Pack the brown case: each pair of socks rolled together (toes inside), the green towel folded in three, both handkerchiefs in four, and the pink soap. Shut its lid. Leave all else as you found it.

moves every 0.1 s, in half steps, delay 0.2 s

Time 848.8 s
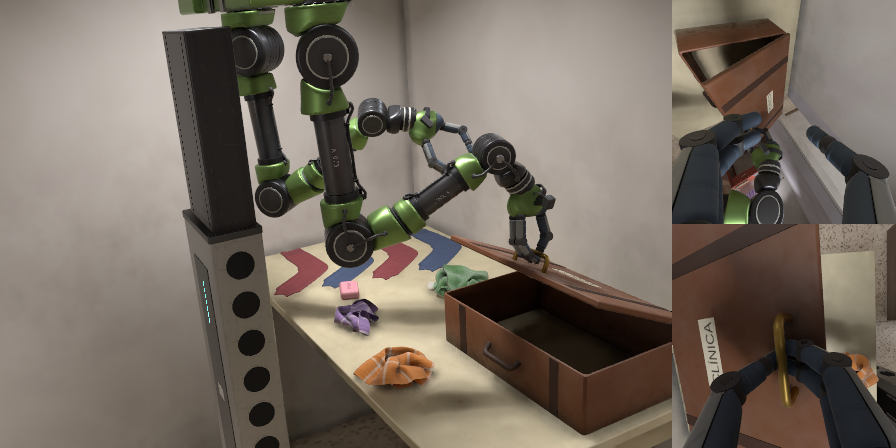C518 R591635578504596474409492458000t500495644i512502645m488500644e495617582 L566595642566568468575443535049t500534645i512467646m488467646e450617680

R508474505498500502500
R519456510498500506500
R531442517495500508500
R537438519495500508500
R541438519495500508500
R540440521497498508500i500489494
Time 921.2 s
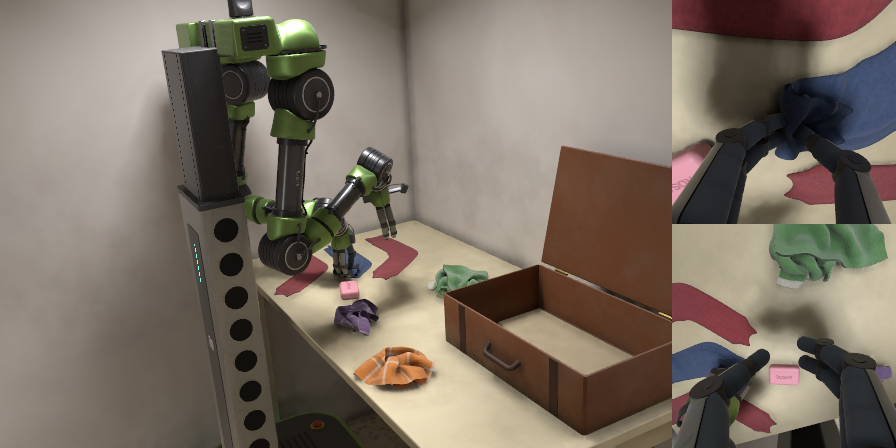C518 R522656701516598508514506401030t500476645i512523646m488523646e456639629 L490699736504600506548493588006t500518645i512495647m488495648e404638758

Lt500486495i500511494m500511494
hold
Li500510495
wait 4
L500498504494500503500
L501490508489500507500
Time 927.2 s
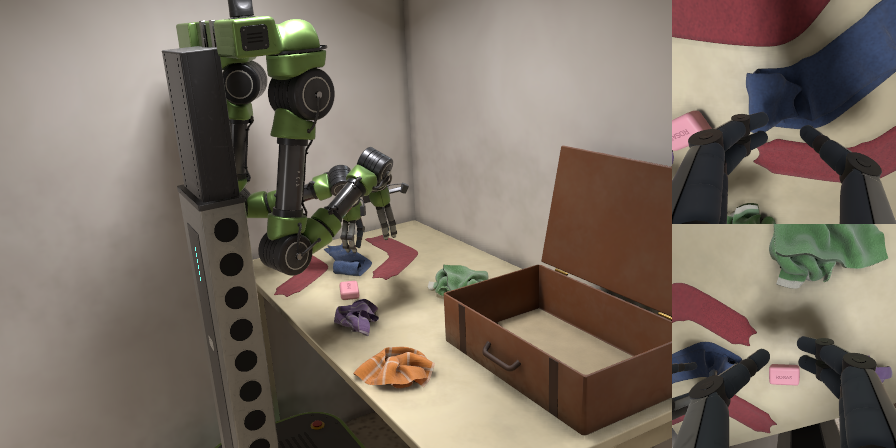C518 R523657701516598508514506401030t500476645i512523646m488523646e456639629 L497682749498600496543505590034t500526645i512475647m488475647e407640748

hold
L495496494502498500500
hold
hold
hold
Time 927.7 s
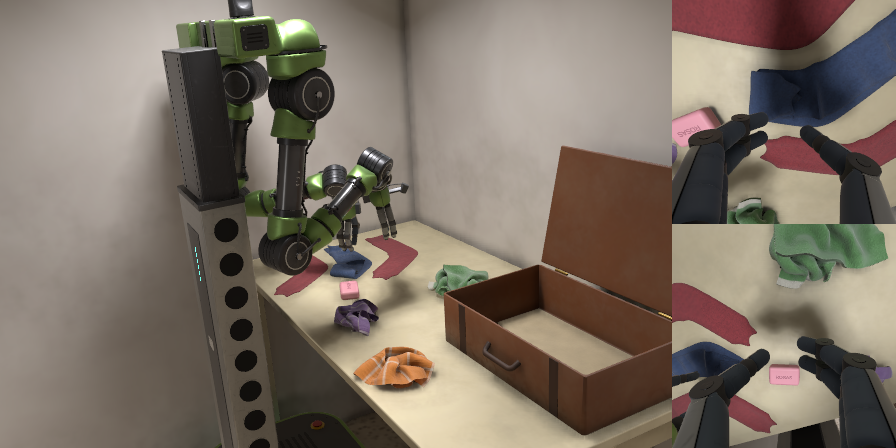C518 R523657701516598508514506401030t500476645i512523646m488523646e456639629 L495680745500600500540500592034t500526645i512475647m488475647e406640751

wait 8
L489516483504502498500t500496500i500505500m500505500
L481534468508506495500
L474548456511508493500t500496500i500505500m500505500
L472554452513508493500t500499500i500501500m500501500
L472554452513508493500t500495499i500504499m500504499
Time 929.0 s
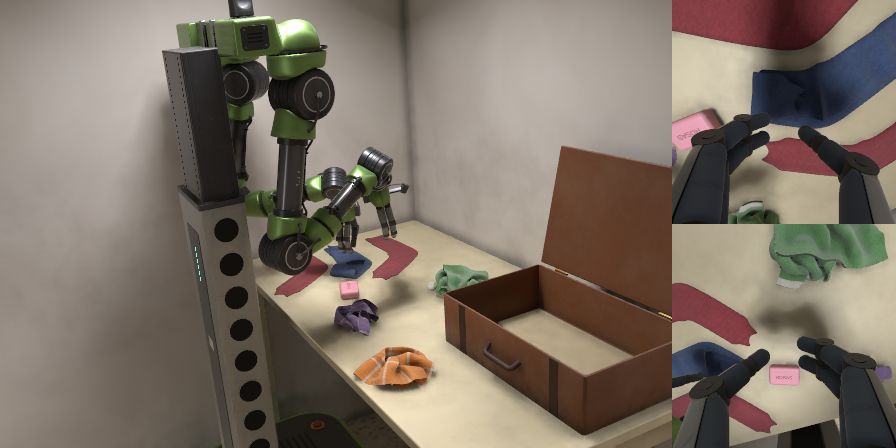C518 R523657701515598508514506401030t500476645i512523646m488523646e456639629 L494683742501600503541497591027t500523645i512479647m488479647e405639754

L472554454512508495500t500499500i500501500m500502500
L479548466t500495499i500505499m500505499
L488544481t500499500i500501500m500501500
L495540494t500500501i500499501m500499501
L498536498t500502501i500498501m500498501
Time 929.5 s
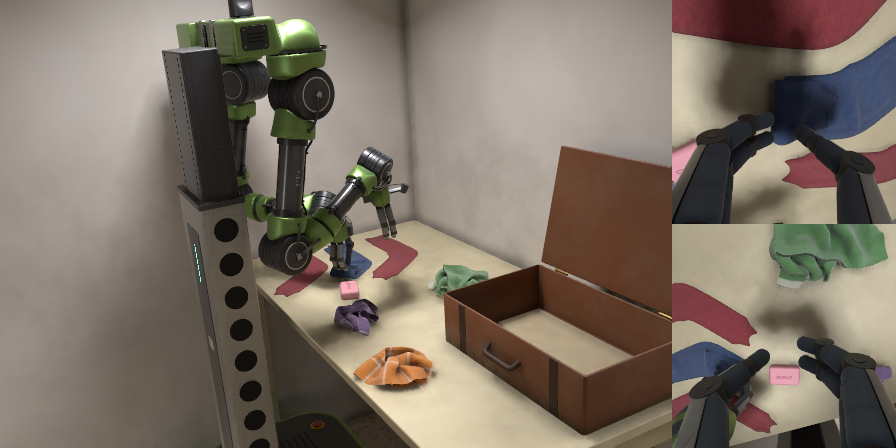C518 R523657701516598508514506401030t500476645i512523646m488523646e456639629 L489693734505599511546488588020t500520645i512482646m488482646e406639760

L500524500
Lm500499500
hold
L498502500
hold
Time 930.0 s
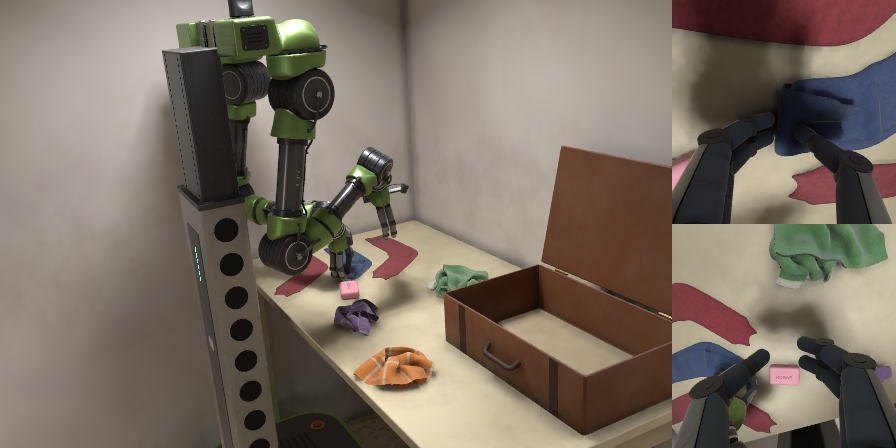C518 R522657701516598508514506401030t500476645i512523646m488523646e456639629 L489699733505599511546488588021t500519645i512481647m488481647e406639760

hold
L500502502t500498501i500504500m500504500
L502502504498500500500t500496501i500506500m500506500
L502502504496500502500t500496501
L502502504t500495500i500506500m500506500
L502504504496500504500t500494500i500506500m500506500
L501504506496500504500t500494500i500506500m500506500
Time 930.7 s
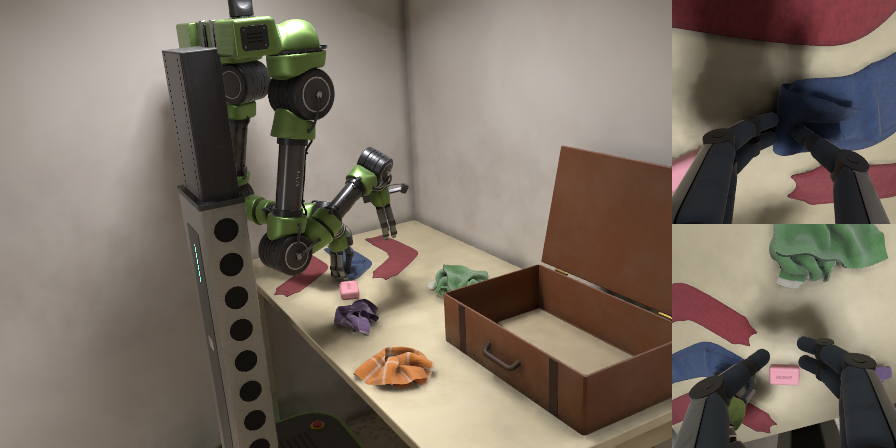C518 R522657701516598508514506401030t500476645i512523646m488523646e456639629 L489699734505599510546489588013t500516646i512486647m488486647e406639759

L501504506t500500499i500506499m500507499
L501506506496500502500t500501499i500507499m500507499
L501506506494500501500i500506499m500507499
L501506506i500506500m500506500
Li500501499m500502499
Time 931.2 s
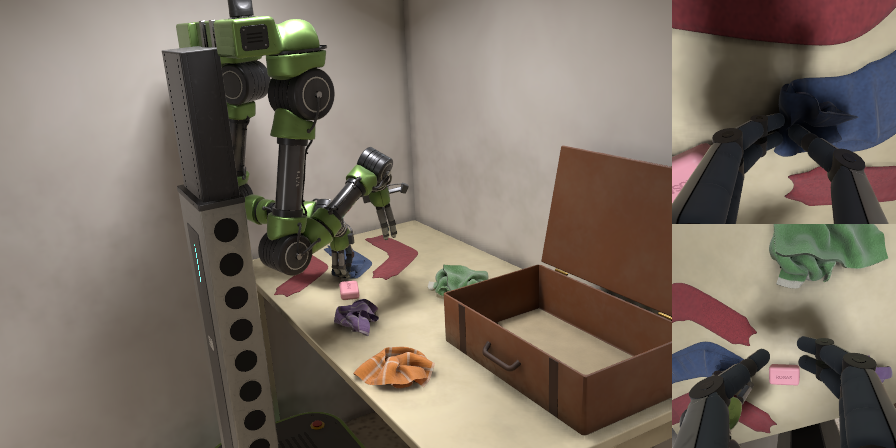C518 R522657701516598508514506401030t500476645i512523646m488523646e456639629 L489699735504600508546491588002t500513645i512494647m488493647e405638758

L500504504498500502500t500496499i500504498m500505497
Lt500491497i500508496m500509495
L500504502t500488496i500510496m500511495
Lt500489496i500510496
hold
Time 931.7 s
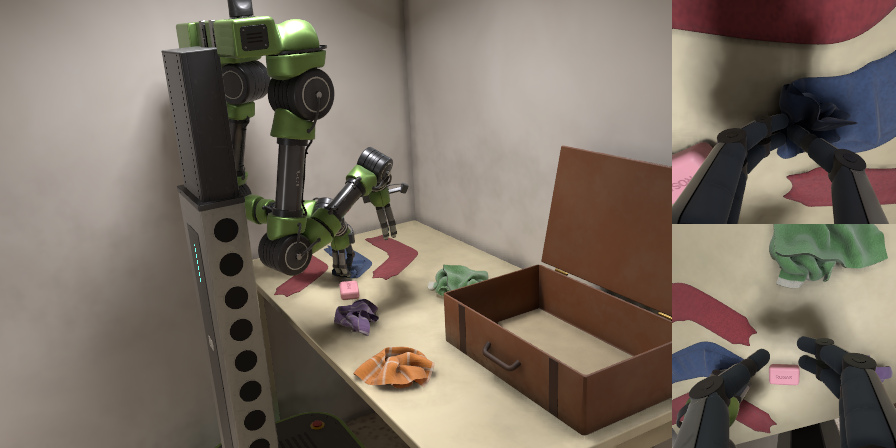C518 R522657701516598508514506401030t500476645i512523646m488523646e456639629 L490699735503600505546494589000t500512644i512497646m488496646e404638758

hold
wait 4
L501482506487498507500
L505460514475496514500
L512444527471496516500
L517440538473496514500
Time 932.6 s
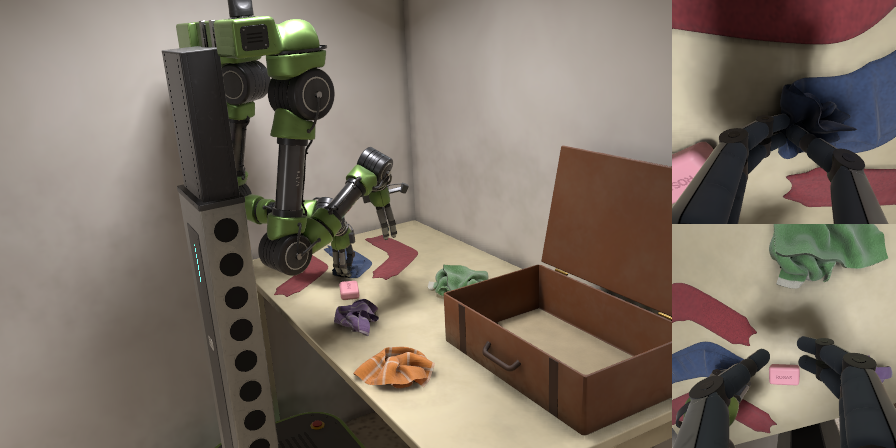C518 R522657701516598508514506401030t500476645i512523646m488523646e456639629 L490698736501600502546497589000t500510644i512498646m488497646e404638756

L520448544477496512500m500509496
L522460550479496510500
L524474554479494508500
L525486556481494508500
L524500554481494508500
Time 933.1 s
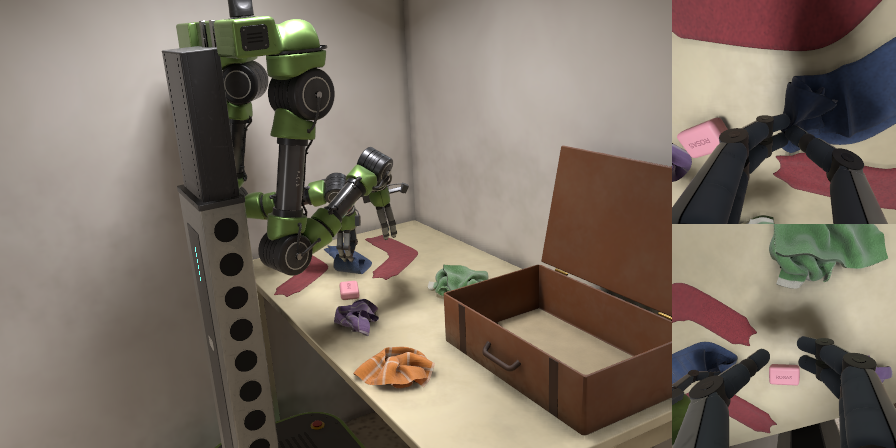C518 R523656701516598508514506401030t500476645i512523646m488523646e456639629 L493688743492598483542518589000t500510644i512498646m488499646e406640747

L522510550483496509500
L518520544483496509500
L517528538483496507500
L512536529481494506500
L508538521481494506500
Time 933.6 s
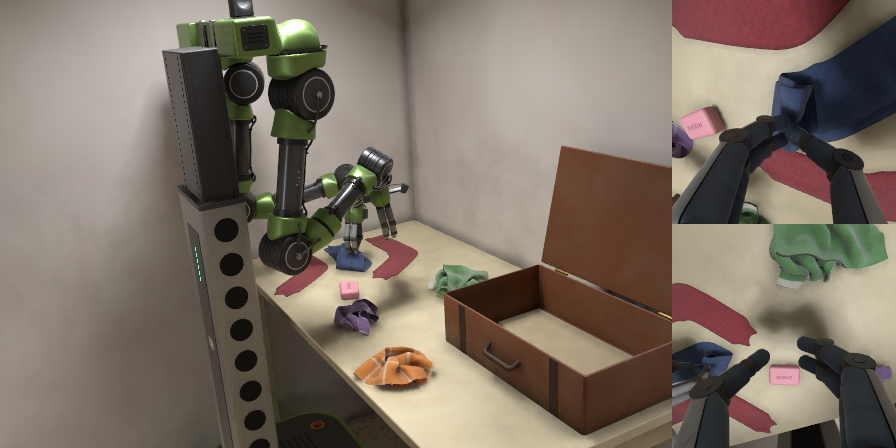C518 R523657701516598508514506401030t500476645i512523646m488523646e456639629 L498689753487595470537533587000t500510644i512498646m488499646e415641743

L505528512488496505500
L502516504
hold
hold
hold
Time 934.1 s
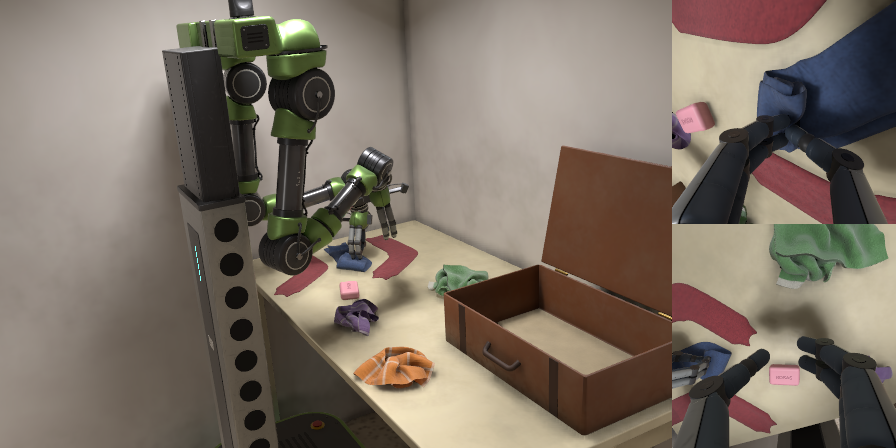C518 R523657701515598508514506401030t500476645i512523646m488523646e456639629 L499695757485591461533542584000t500510644i512498646m488499646e419642743

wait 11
L500500504504500498500m500508496
L501500506510500497500t500496498i500502498m500501498
L503500508514500495500t500505501i500490500m500489500
L503500508517500493500t500511501i500483500m500482500
L501500508515500493500t500512502i500483501m500482501
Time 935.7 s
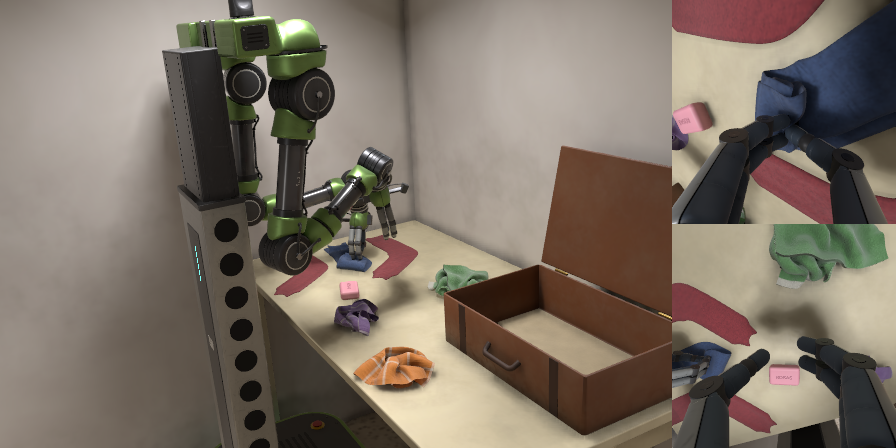C518 R523657701515598508514506401030t500476645i512523646m488523646e456639629 L500695757485592463534540585000t500510644i512498646m488498646e418642742

L501502508513500493500t500507501i500489500m500489501
L501502508512500495500i500496500
L501502506510500495500i500499500m500499500
L502500504510500495500
L502498504510500495500
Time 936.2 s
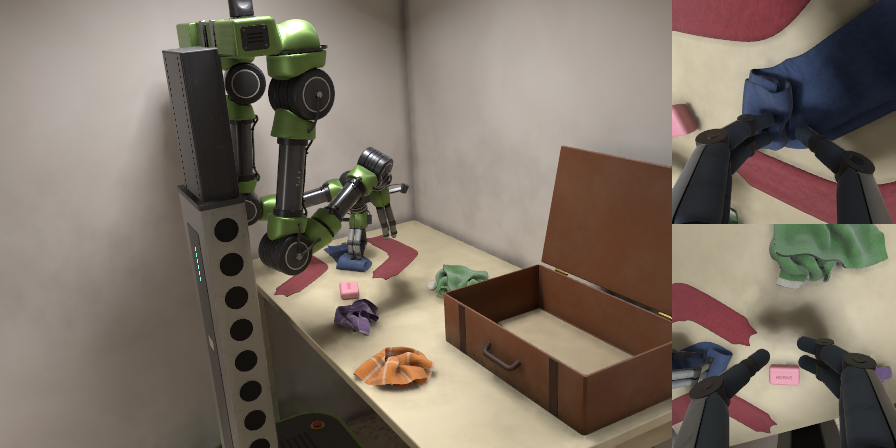C518 R523657701516598508514506401030t500476645i512523646m488523646e456639629 L501695759489596473535529589024t500521645i512480646m488480647e416641743

L502488504510500495500
L500476504510500497500
L500466504510500497500
L498462502510500497500
L493460487514496495500
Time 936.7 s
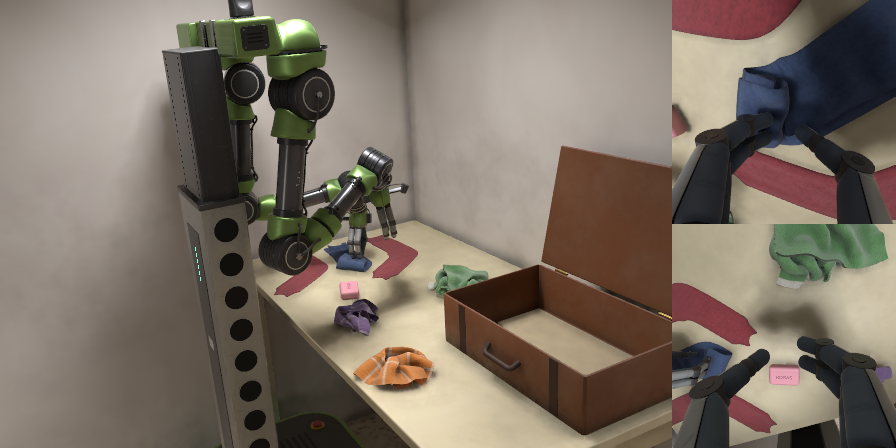C518 R523657701515598508514506401030t500476645i512523646m488523646e456639629 L501693761492598480536522591024t500521645i512480646m488480646e414641743

L486462471517492493500
L481460458519488494500
L480462452519486494500
L480462450519486494500
L482464452519486494500
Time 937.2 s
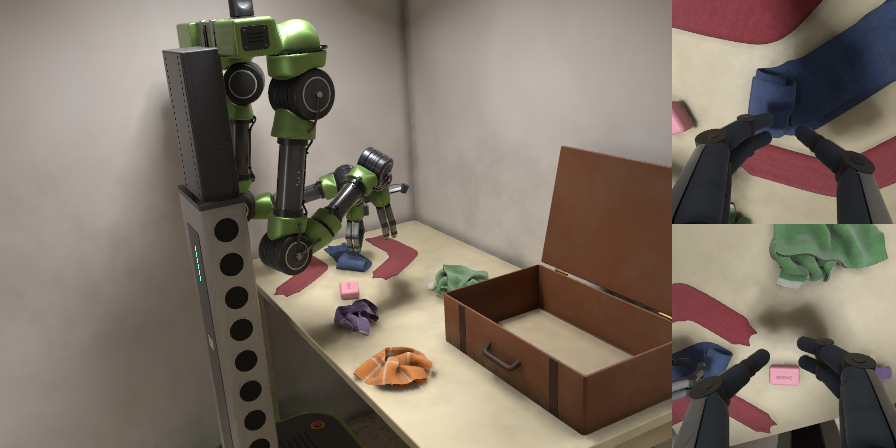C518 R523657701515598508514506401030t500476645i512523646m488523646e456639629 L499685757496599490532510594024t500521645i512480646m488480646e410641745

L485474467512490495500
L492486481
hold
L498498498
hold
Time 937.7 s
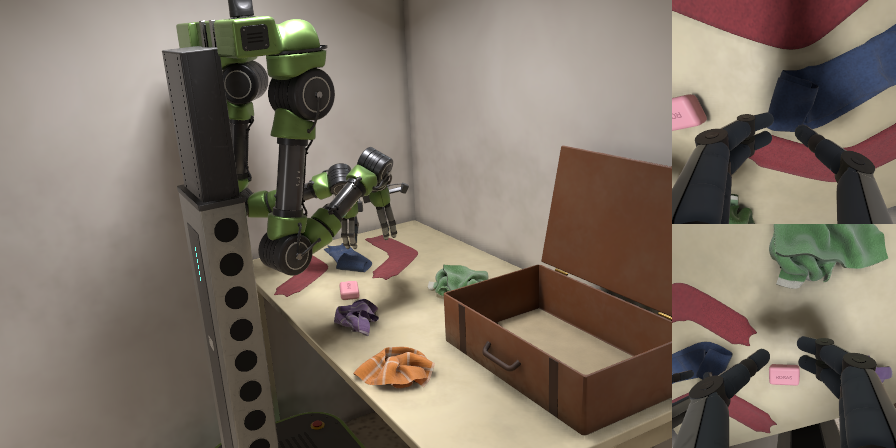C518 R523657701516598508514506401030t500476645i512523646m488523646e456639629 L497680750500600500525500597024t500521645i512480646m488480646e409640749

hold
L496516496506508499500t500502500i500498500m500498500
L493532491512516495500
L489546487517524493500
L489550487519526492500
L489552487519528492500
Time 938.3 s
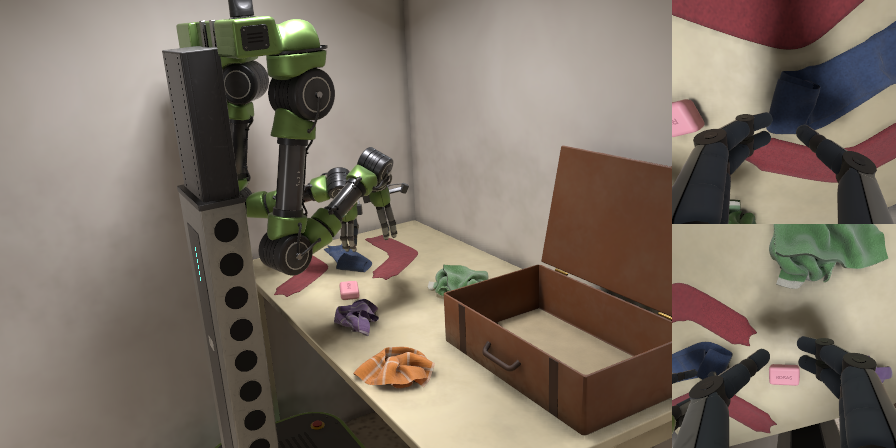C518 R523657701515598508514506401030t500476645i512523646m488523646e456639629 L496683749502600504530496595027t500523645i512479647m488478646e408640750

L491552487519526494500
L493548489512518495500
L497544494
L498540498
L498536500
